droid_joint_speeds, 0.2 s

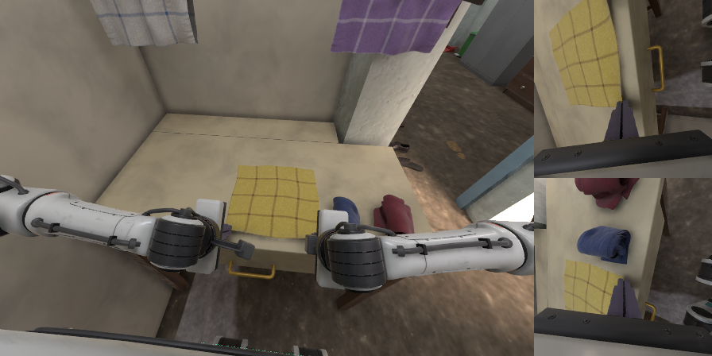R joints 63 33 -93 134 32 -99 9, 378 -95 804, 50 0 -87, -87 1 -50, 2. L joints 65 43 -95 139 31 -93 5, 380 138 803, 50 0 -87, -86 1 -50, 2. Torso joints 320. Base. Head 6 49. Camera 148 8 1286, 66 7 -75, 10 -100 0

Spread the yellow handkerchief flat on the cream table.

[0.01, -0.02, 0.01, 0.01, 0.02, -0.03, 0.01, 0.88, 0.01, 0.00, 0.02, 0.03, 0.03, -0.04, 0.01, 0.88, 0.000, 0.000, 0.000, 0.00, 0.00, 0.00]
